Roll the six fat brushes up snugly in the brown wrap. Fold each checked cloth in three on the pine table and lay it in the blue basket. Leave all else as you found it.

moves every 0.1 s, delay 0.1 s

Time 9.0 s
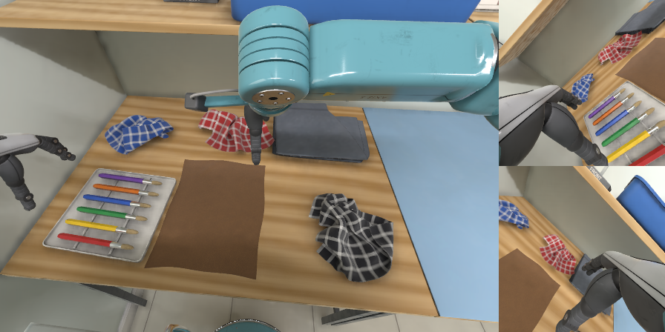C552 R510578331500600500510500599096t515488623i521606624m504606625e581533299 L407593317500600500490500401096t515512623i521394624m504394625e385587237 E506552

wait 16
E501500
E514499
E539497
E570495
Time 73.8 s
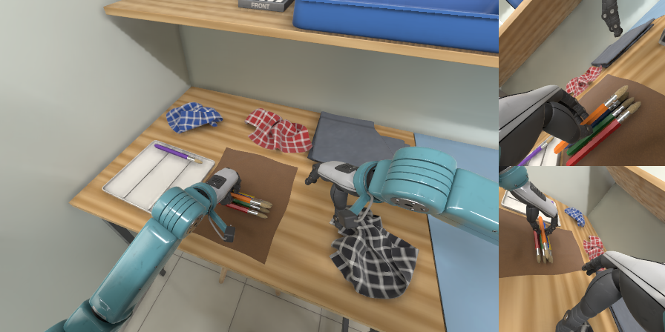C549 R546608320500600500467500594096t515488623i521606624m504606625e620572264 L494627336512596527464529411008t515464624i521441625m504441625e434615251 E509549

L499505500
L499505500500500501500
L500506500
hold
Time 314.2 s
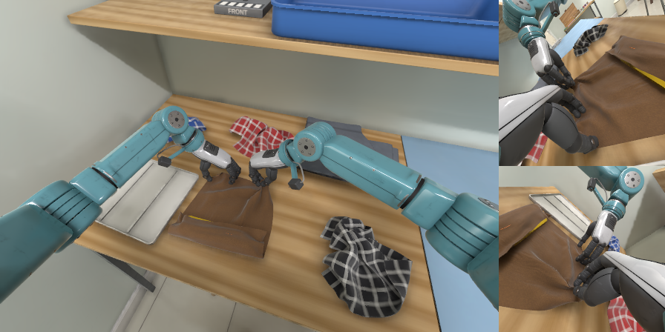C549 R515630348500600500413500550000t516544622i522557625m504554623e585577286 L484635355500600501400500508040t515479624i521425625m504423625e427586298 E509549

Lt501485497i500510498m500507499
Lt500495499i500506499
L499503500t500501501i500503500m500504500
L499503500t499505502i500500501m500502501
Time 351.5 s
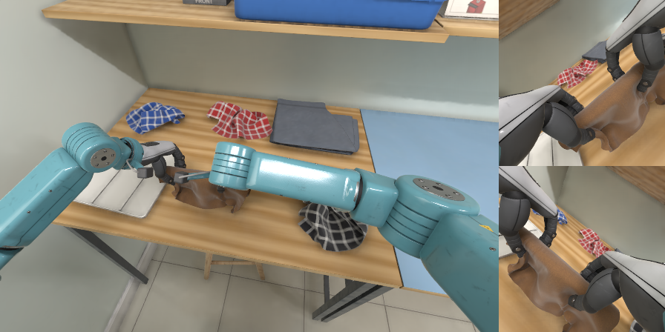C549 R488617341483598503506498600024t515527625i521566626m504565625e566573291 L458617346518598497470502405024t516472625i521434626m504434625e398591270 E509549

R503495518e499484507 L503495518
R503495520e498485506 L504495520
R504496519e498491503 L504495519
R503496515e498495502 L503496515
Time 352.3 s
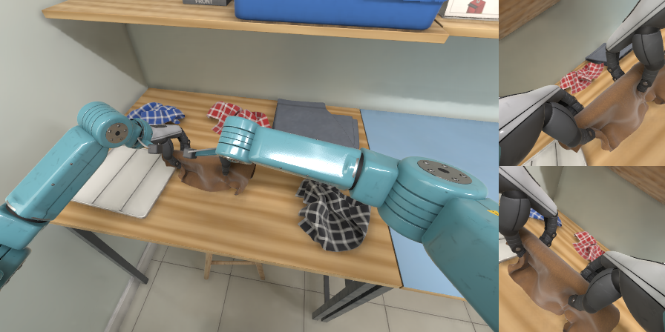C549 R490614351483598503506498600024t515527625i521566626m504565625e564566294 L459614356517598497470502405024t516472625i521434626m504434625e403591279 E509549

hold
hold
hold
B501500500
B502500501
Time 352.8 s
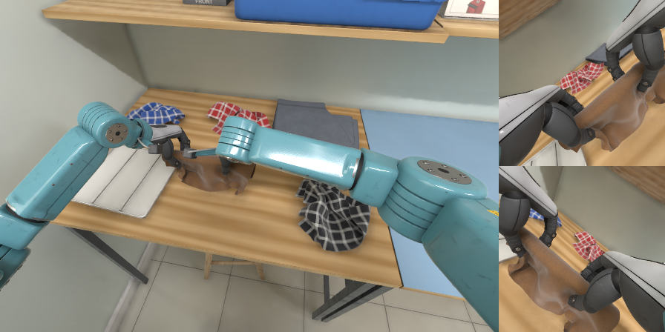C549 R490614351483598503506498600024t515527625i521566626m504565625e564566294 L460614356518598497470502405024t516472625i521434626m504434625e403591279 E509549

B504500502
B505500503
B507500504
B508500504
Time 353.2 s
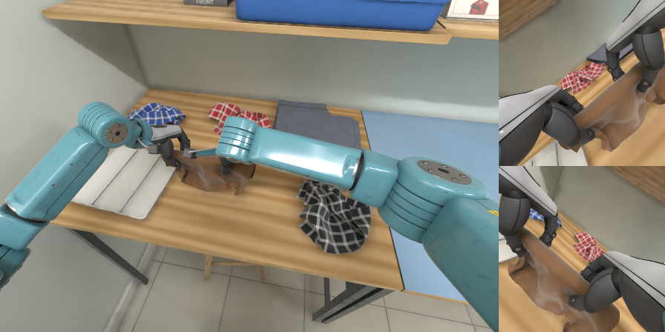C549 R490614351483598503506498600024t515527625i521566626m504565625e564566294 L460614356518598497470502405024t516472625i521434626m504434625e403591279 E509549

R500500500 B509500504
B509500504
B509500505
B510500505
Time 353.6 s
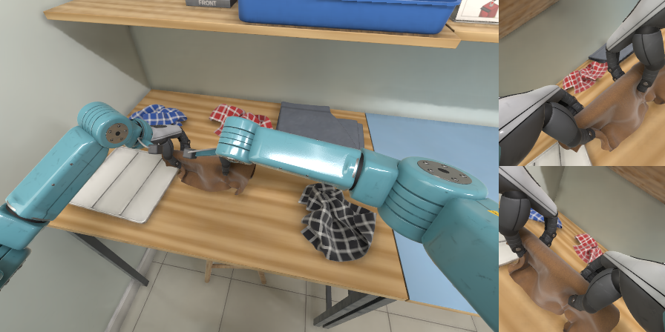C549 R490614351483598503506498600024t515527625i521566626m504565625e564566294 L459614356518598497470502405024t516472625i521434626m504434625e403591279 E509549

B510500505
B510500505
B509500505
B508500504
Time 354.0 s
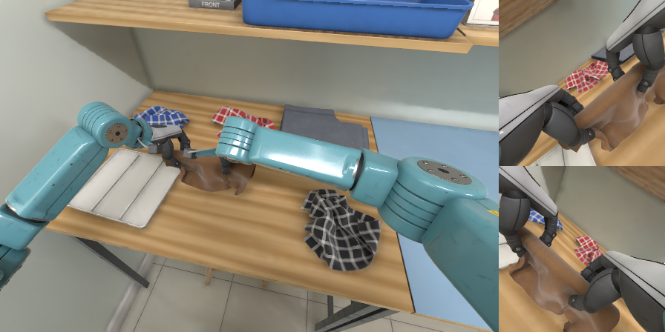C549 R490614351483598503506498600024t515527625i521566626m504565625e564566294 L459614356518598497470502405024t516472625i521434626m504434625e403591279 E509549

B507500503
B506500503
B504500503
B503500502
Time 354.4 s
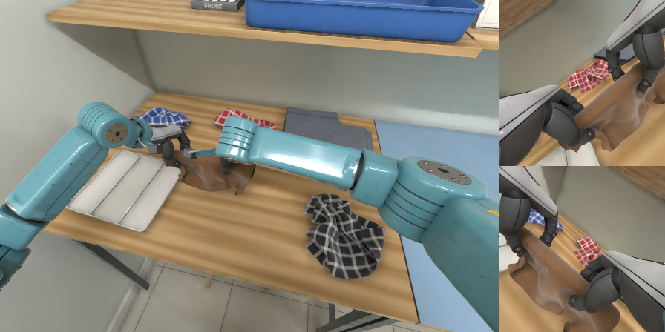C549 R490614351483598503506498600024t515527625i521566626m504565625e564566294 L459614356518598497470502405024t516472625i521434626m504434625e403591279 E509549

hold
hold
B501500500
B503500502
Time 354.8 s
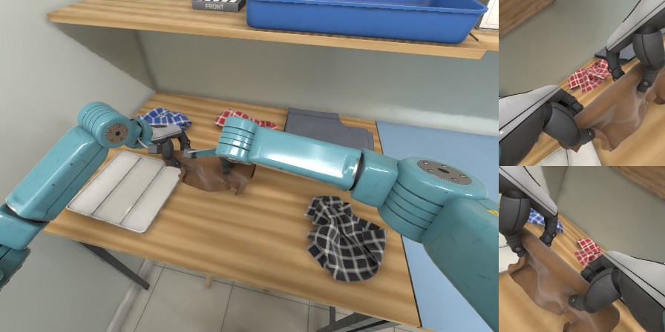C549 R490614351483598503506498600024t515527625i521566626m504565625e564566294 L459614357518598497470502405024t516472625i521434626m504434625e403591279 E509549

B505499503
B507499503
B508500503
B508500504
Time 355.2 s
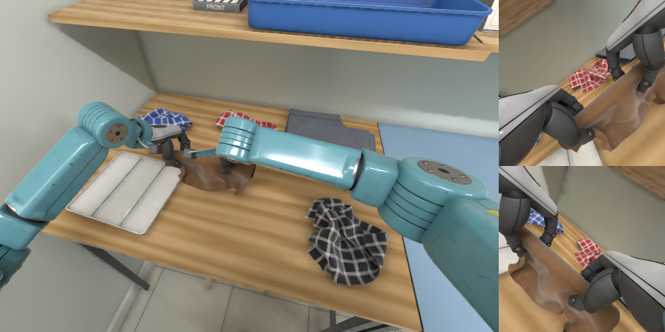C549 R490614351483598503506498600024t515527625i521566626m504565625e564566294 L459614356517598497470502405024t516472625i521434626m504434625e403591279 E509549

B509500505
B510500505
B510500505
B510500505
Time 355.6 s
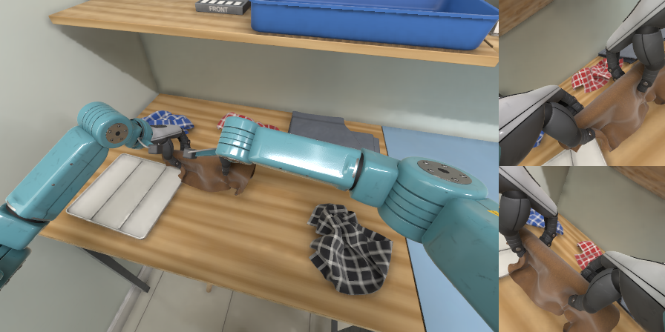C549 R490614351483598503506498600024t515527625i521566626m504565625e564566294 L459614356518598497470502405024t516472625i521434626m504434625e403591279 E509549

B509500505
B509500505
B508500504
B507500503
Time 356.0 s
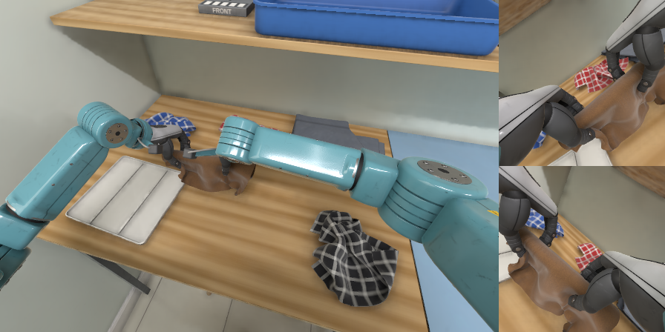C549 R490614351483598503506498600024t515527625i521566626m504565625e564566294 L459614356518598497470502405024t516472625i521434626m504434625e403591279 E509549

B506500503
B505500503
B504500502
hold
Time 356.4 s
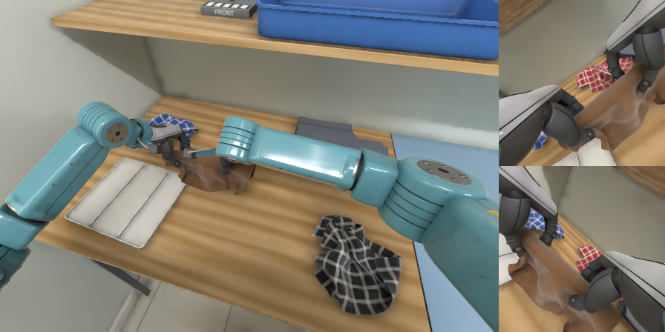C549 R490614351483598503506498600024t515527625i521566626m504565625e564566294 L459614356518598497470502405024t516472625i521434626m504434625e403591279 E509549

B501500500
B502500501
B504500502
hold
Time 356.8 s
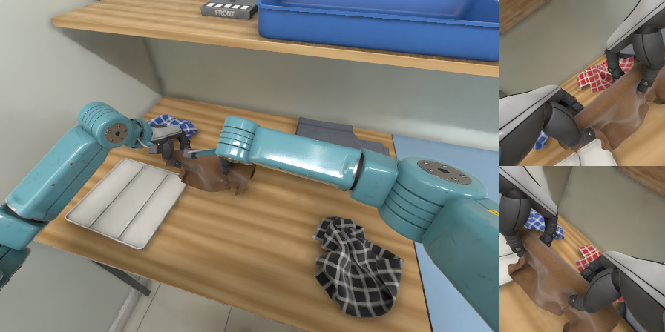C549 R490614351483598503506498600024t515527625i521566626m504565625e564566294 L459614356518598497470502405024t516472625i521434626m504434625e403591279 E509549

hold
hold
hold
hold
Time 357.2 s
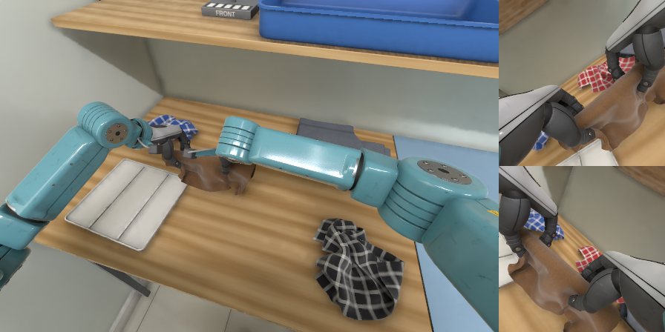C549 R490614351483598503506498600024t515527625i521566626m504565625e564566294 L459614357518598497470502405024t516472625i521434626m504434625e403591279 E509549

hold
hold
hold
hold
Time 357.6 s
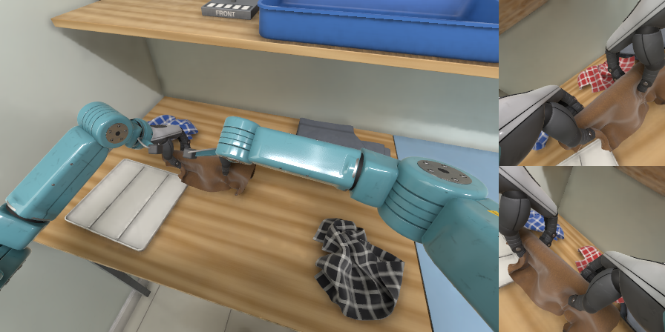C549 R490614351483598503506498600024t515527625i521566626m504565625e564566294 L459614356518598497470502405024t516472625i521434626m504434625e403591279 E509549

hold
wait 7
R501500502 L501500502
R502500505500501500500 L502500505500501500500
R504500508 L504500509
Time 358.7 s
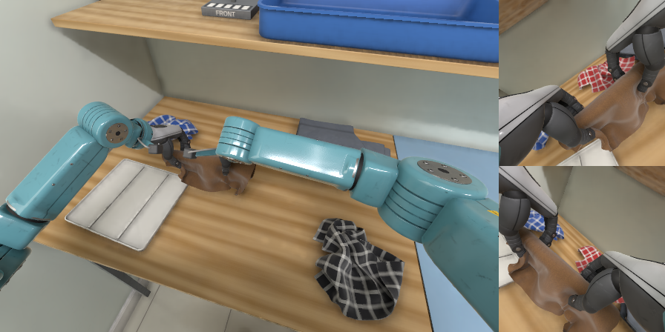C549 R491614352483598503506498600024t515527625i521566626m504565625e564566294 L460614357518598497470502405024t516472625i521434626m504434625e404591280 E509549

R506500510500502500500e500493503 L506500512500502500500
R507500513500502500500e500488504 L507500514500502500500
R508500515500503500500e498491503 L507500516500502500500
R508500515500503500500e497495501 L507500517500503500500
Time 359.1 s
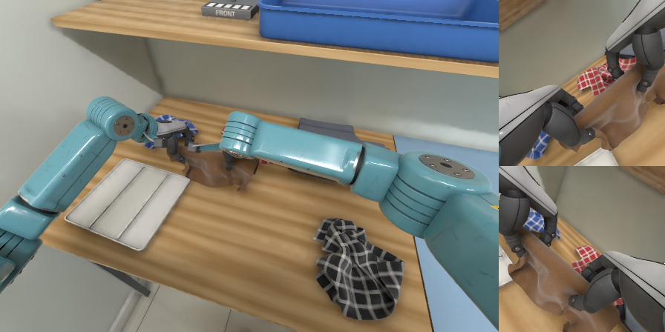C549 R493614357483598503509498600024t515527625i521566626m504565625e564563295 L463614363517598496467502406024t516472625i521434626m504434625e408590285 E509549

R508500515500503500500 L508500516500503500500
R508499516 L508500516501502500500
R508500516500502500500 L508501516501502500500
R507500516501503500500 L508500517500502500500
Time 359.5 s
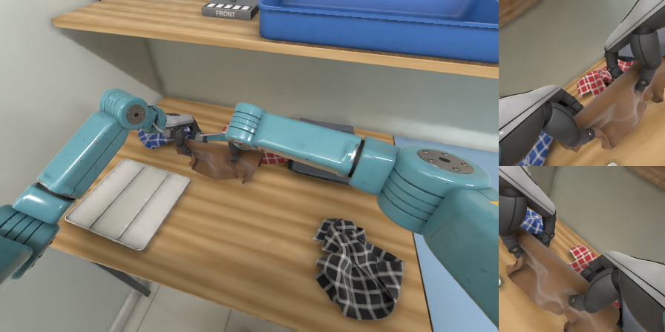C549 R497615364483598504513499599024t515527625i521565626m504565625e562562295 L466615370517598496463502407024t516472625i521434626m504434625e414588290 E509549

R507500516 L507500517500502500500
R506501516500501500500 L507500517500502500500
R506501516500501500500 L506501517
R505501516 L506501517
